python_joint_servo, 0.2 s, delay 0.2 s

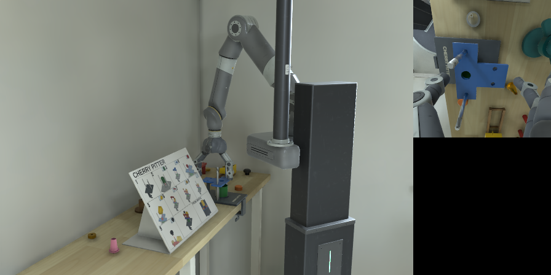R joints -28 34 -5 128 3 21 -30, 433 166 114, 1 0 -100, 75 66 1, 127, tips 0 -76 176, 30 123 158, 0 74 178, -30 124 157. Torso joints 927. Base. Camera -1246 993 654, 89 -42 -19, -43 -90 0
arm.servo_j([-0.492, 0.589, -0.079, 2.240, 0.047, 0.358, -0.515])
arm.gripper.move(0.127)
arm.move_thumb(0.000, -0.076, 0.176)
arm.move_index(0.030, 0.123, 0.158)
arm.move_middle(0.000, 0.074, 0.178)
arm.move_ring(-0.030, 0.124, 0.157)
torso.move(0.927)
base.move(0.000, 0.000, 0.000)

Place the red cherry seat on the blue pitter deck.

arm.servo_j([-0.611, 0.580, -0.201, 2.187, 0.077, 0.444, -0.324])
arm.gripper.move(0.097)
arm.move_thumb(0.000, -0.063, 0.176)
arm.move_index(0.030, 0.125, 0.157)
arm.move_middle(0.000, 0.055, 0.178)
